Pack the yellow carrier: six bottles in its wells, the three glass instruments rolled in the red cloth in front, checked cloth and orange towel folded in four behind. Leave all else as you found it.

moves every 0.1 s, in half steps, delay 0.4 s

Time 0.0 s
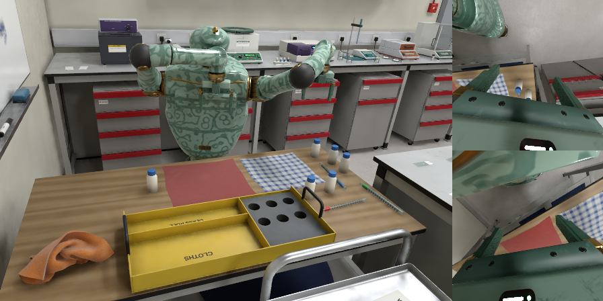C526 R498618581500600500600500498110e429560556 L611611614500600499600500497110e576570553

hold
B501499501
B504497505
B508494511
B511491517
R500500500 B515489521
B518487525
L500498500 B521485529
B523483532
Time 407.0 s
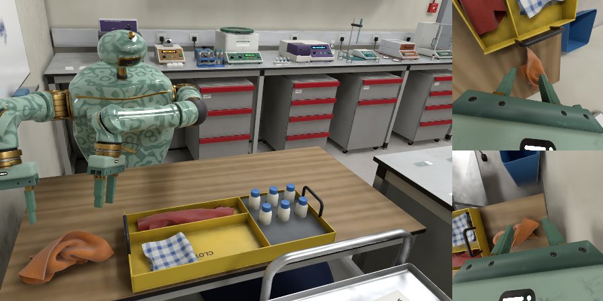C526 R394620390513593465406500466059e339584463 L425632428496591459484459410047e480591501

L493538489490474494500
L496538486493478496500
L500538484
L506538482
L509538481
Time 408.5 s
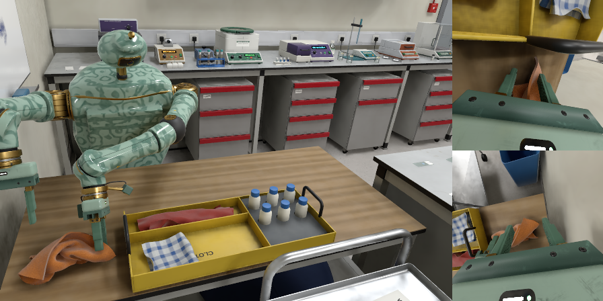C526 R394620390513593465406500466059e339584463 L424658417518585450512448416043e462606499

hold
hold
L500498500500500500494
hold
L499498502500500500494
hold
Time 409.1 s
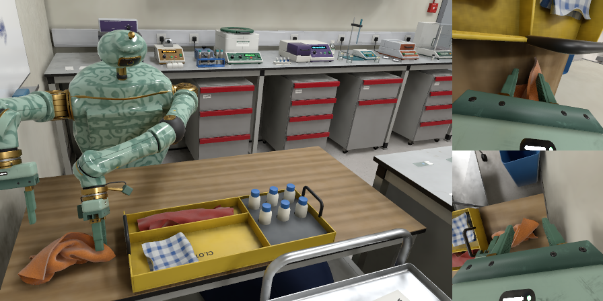C526 R394620390513593465406500466059e339584463 L424658417518585450513448416037e462606499

L500498500499500498494
hold
L501498502500500500494
hold
L501498502500500500495
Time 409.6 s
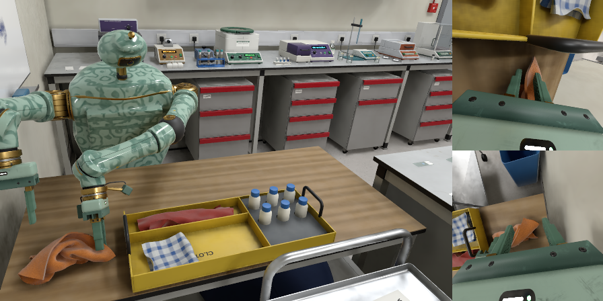C526 R394620390513593465406500466059e339584463 L424658417518585450513448416019e462606499

hold
L500498500500500500497
hold
hold
L499500502
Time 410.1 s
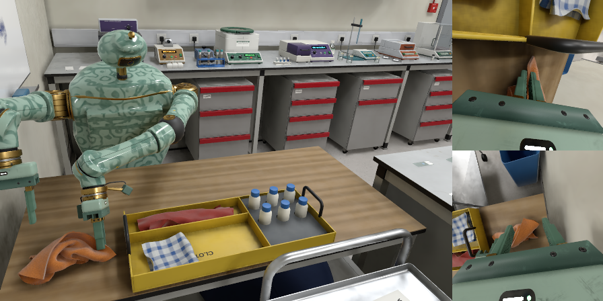C526 R394620390513593465406500466059e339584463 L424658417519585450512448416007e462606499

hold
hold
hold
L496488509
L491480519
L485470529498500501500
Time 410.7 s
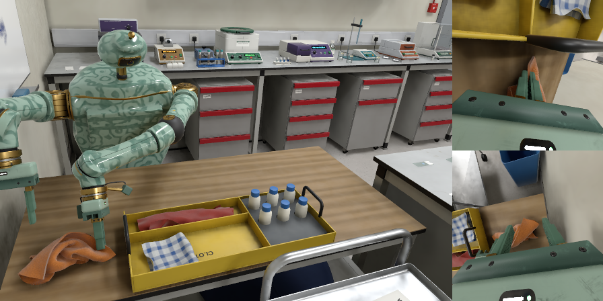C526 R394620390513593465406500466059e339584463 L424659417518585450512448416003e461606499

L480468536
L482472542502502501500
L484478548506502500500
L485484552508504500500
L486492555509504502500
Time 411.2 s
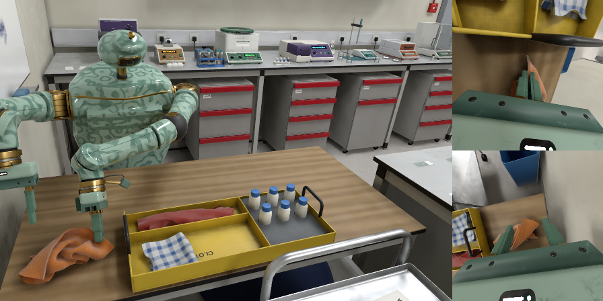C526 R394620390513593465406500466059e339584463 L422654421518584449512447416003e464604499

L486494555509504502500
L487494555509504502500
L487496555511504501500
L487496555511504501500
L486494555511504501500
